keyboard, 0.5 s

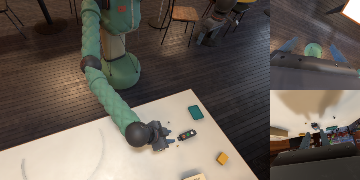R 193 639 201, 75 64 17, -24 1 97, 33. L 432 483 709, 0 100 0, -84 0 -54, 110. Camera 706, 5 82 57, 100 -6 0

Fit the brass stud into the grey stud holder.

R> d32 f9 s19 i2 e7 l5
